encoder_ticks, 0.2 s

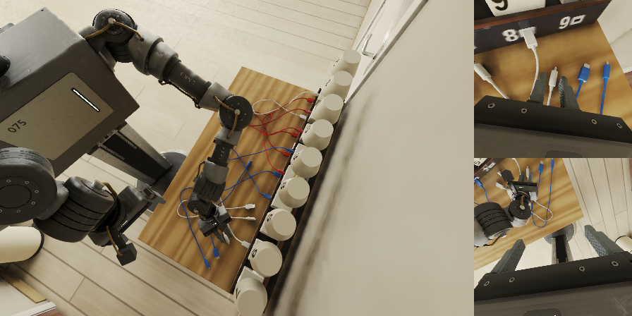R joints 124 6 -101 102 -75 32 -172, 456 -31 1210, 0 0 -100, 0 -100 0, 110. L joints 68 18 -101 90 -37 -49 -57, 610 50 871, 61 -18 -77, -28 -96 0, 24. Torso joints 824. Camera 668 110 1728, -26 23 -94, 74 67 -4
3464,2111,896,3210,1197,2411,85,110,2827,2247,899,3067,1624,1491,1405,24,824

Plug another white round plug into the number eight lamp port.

3464,2111,896,3210,1197,2411,85,110,2823,2247,893,3061,1639,1493,1396,24,824
